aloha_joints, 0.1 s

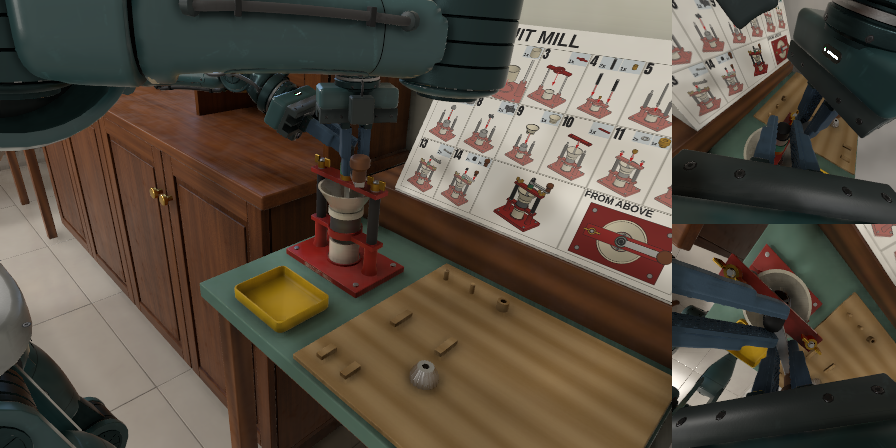R joints 87 37 -90 96 -93 89 6, 480 -159 200, -1 -2 -100, 79 -61 0, 13. L joints 62 22 -77 93 -105 28 -11, 505 -120 220, 28 -86 -42, -95 -31 1, 17. Torso joints 461. Base. Camera -46 -604 466, 66 59 -47, 68 -73 3
[1.085, 0.387, -1.342, 1.616, -1.835, 0.496, -0.189, 0.15, 1.511, 0.653, -1.579, 1.673, -1.625, 1.548, 0.110, 0.12, 0.461, 0.000, 0.000, 0.000]

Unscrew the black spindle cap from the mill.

[1.086, 0.388, -1.341, 1.615, -1.838, 0.496, -0.187, 0.00, 1.506, 0.666, -1.575, 1.689, -1.630, 1.532, 0.111, 0.00, 0.461, 0.000, 0.000, 0.000]
